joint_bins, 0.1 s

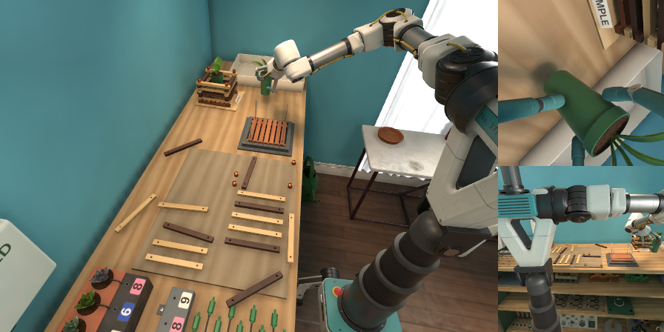R joints 65 89 -89 105 37 -73 105, 478 -750 115, 22 -65 -73, 24 -69 68, 53, tips 0 -27 198, 32 15 199, -32 15 199. Torso joints 417. Base. Camera 461 407 721, 5 -70 -71, -99 -10 3

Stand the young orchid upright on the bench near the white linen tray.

123 127 124 126 116 131 137 55 128 128 128 128 128 128 128 128 128 128 128 128 128
